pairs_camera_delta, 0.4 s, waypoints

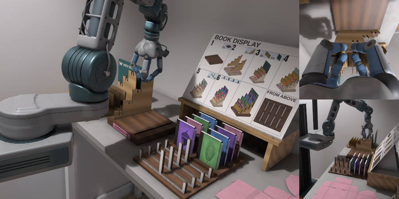R -20 -96 1060, -16 87 46, -98 -21 5, 22, tips 0 -21 157, 20 0 157, 0 20 157, -20 0 157. Base. Camera 492, 8 -93 -36

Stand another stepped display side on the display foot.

position x=-10 y=-64 z=+12 rotation rx=+1.4 ry=+25.9 rz=+9.7 grip=+2 thumb thumb_x=+0 thumb_y=-1 thumb_z=+0 index index_x=+1 index_y=+0 index_z=+0 middle middle_x=+0 middle_y=+1 middle_z=+1 ring ring_x=-1 ring_y=+0 ring_z=+1 | base forward=+0 left=+0 turn_left=+0.0
